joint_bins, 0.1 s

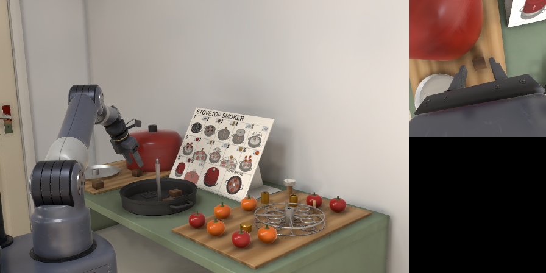R joints -49 69 34 -22 57 -129, 592 507 68, 47 7 -88, 12 -99 -1, 54. Torso joints 512. Base. Camera -413 -1142 562, 62 75 -20, 77 -64 -3

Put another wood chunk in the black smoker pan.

129 131 128 128 125 128 125 128 128 128 128
